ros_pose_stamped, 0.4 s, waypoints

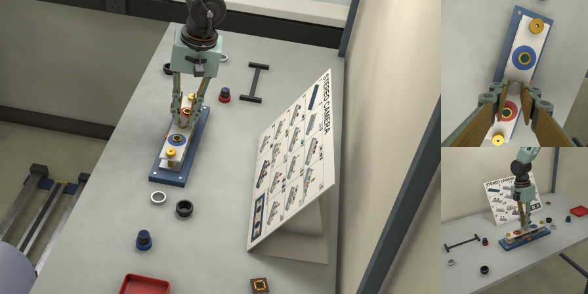R 645 315 902, -11 -2 -99, -98 -17 11, 25. Base. Camera 889 -829 1851, -9 74 -67, 98 19 8
pose: {position: {x: 0.6452, y: 0.3146, z: 0.9020}, orientation: {x: 0.766, y: -0.641, z: -0.035, w: 0.043}}
gripper: {position: 0.0248}
base: {forward: 0.0000, left: 0.0000, turn_left: 0.000}

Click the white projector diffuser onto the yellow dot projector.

pose: {position: {x: 0.6417, y: 0.3135, z: 0.9001}, orientation: {x: 0.766, y: -0.641, z: -0.026, w: 0.036}}
gripper: {position: 0.0000}
